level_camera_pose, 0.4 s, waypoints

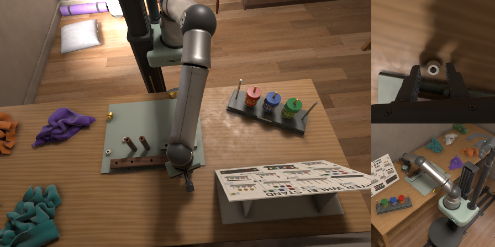R -54 806 215, 0 100 0, -93 0 -36, 35. Base. Camera 833, -6 88 47, 100 6 0
R486702304500600500407500464035 B500500500

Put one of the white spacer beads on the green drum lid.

R486705304
